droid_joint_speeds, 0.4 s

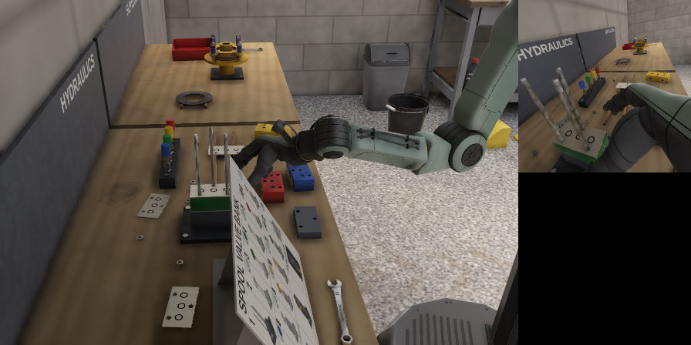R joints -35 15 95 -46 -79 114, 678 229 133, 64 26 -72, 38 -92 0, 115, tips 20 -11 148, 30 122 150, 8 125 149, -13 48 80. Torso joints 672. Base. Camera 392 1202 733, 21 -84 -50, -97 -24 1

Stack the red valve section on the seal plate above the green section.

[0.51, -0.28, 0.41, 0.99, 0.44, -1.23, 0.28, 0.000, 0.035, 0.000, 0.002, -0.025, -0.001, 0.000, -0.037, 0.001, 0.000, 0.000, 0.000, 0.000, 0.000, 0.000, 0.000]
